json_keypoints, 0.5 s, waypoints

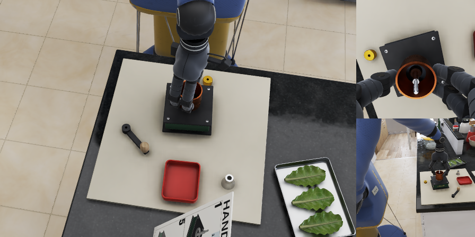R 619 73 118, 0 -1 -100, 97 -24 0, 50, tips 0 -38 177, 15 35 178, -15 34 178. Camera 1299 131 1122, -51 -6 -86, -15 99 2
{"arm": {"points": [619.5, 74.6, 237.6, 585.4, 81.8, 117.6, 652.9, 64.8, 117.6], "thumb": [0.0, -37.7, 176.6], "index": [15.2, 35.1, 178.5], "middle": [-15.2, 33.7, 178.4]}}

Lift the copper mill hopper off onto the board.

{"arm": {"points": [609.9, 67.7, 326.7, 583.4, 74.0, 206.7, 636.1, 59.6, 206.7], "thumb": [0.0, -26.4, 174.2], "index": [15.2, 23.6, 176.1], "middle": [-15.2, 25.1, 176.2]}}
